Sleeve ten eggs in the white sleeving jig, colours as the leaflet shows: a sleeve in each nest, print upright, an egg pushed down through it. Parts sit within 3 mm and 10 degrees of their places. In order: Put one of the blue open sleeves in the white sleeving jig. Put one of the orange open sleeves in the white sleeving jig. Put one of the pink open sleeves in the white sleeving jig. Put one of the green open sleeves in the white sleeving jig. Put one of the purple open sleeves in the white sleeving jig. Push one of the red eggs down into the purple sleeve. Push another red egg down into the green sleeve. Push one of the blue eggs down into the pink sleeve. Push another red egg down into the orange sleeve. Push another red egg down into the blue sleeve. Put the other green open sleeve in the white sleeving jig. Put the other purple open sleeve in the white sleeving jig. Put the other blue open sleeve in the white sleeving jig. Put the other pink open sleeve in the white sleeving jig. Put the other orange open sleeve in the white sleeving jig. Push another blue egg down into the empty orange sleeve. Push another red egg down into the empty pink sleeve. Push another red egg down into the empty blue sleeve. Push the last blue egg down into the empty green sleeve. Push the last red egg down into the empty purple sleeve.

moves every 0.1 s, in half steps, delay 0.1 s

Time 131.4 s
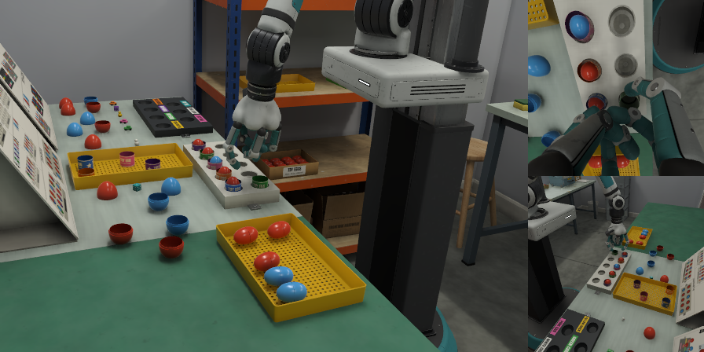C523 R494610534489599508577513438020t500529598i531490646m505488615r494489615l469490647e540464571

R402496542504502506500
R402498542504502506500
R402500542504502506500
R402502544504502508500
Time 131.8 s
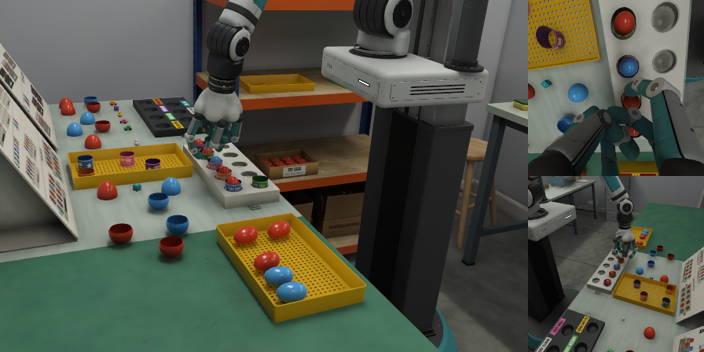C523 R473610543487599511576517437020t500529598i531490646m505488614r494489615l469490647e531467574

R404504542504500508500
R411506541503500505500
R419508537503502505500
R436514530
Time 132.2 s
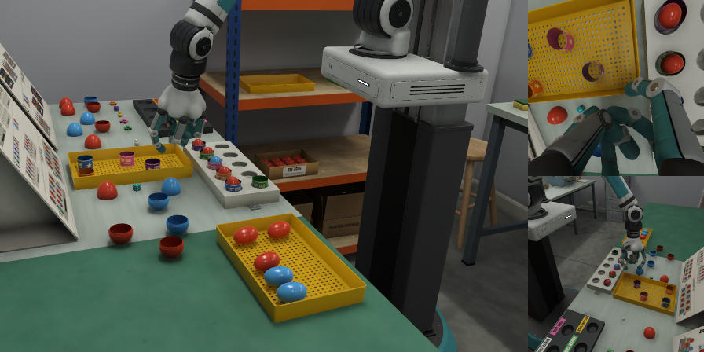C523 R452611552484598514575521437020t500529598i531490646m505488614r494489615l469490647e521473577

R453518521503500503500
R477512512
R494502504
hold
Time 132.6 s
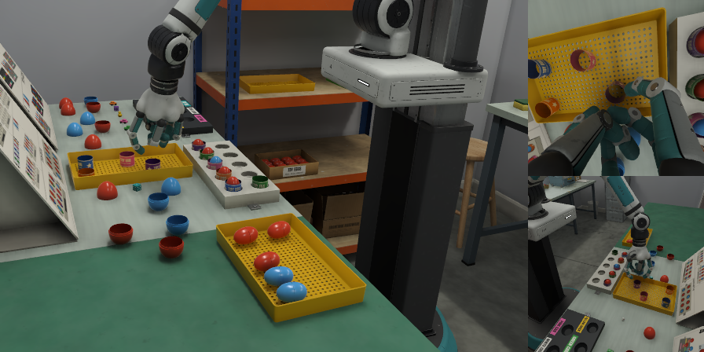C523 R441614557483597516574523437020t500529598i531490646m505488614r494489615l469490647e514479578

hold
R500510500
R500522500
R501530503
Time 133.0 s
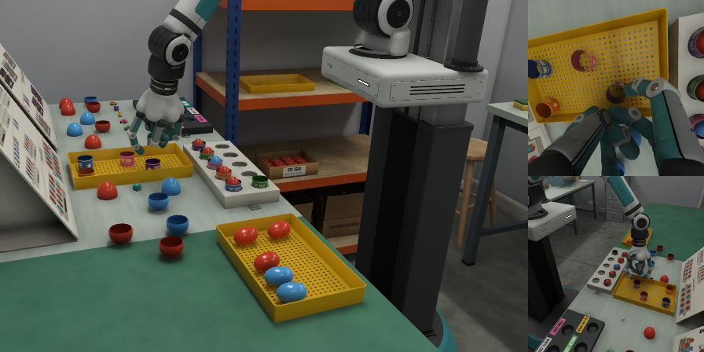C523 R441615557482597516574524437020t500529598i531490646m505488614r494489615l469490647e514479578

R501532503499500502500
R501528503
R502524501
R502514501
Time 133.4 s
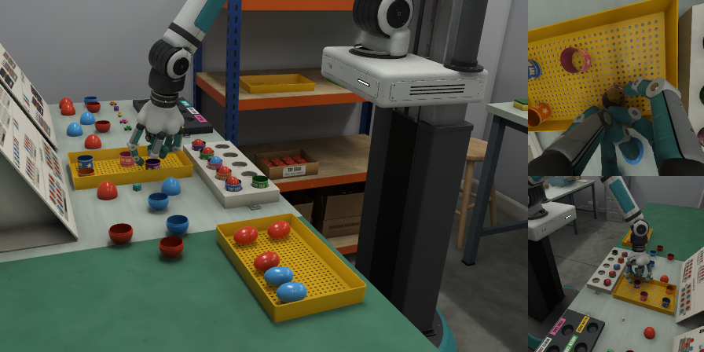C523 R441622557482597516574524437020t500529598i531490646m505488614r494489615l469490647e511483576

R501508503
hold
hold
hold
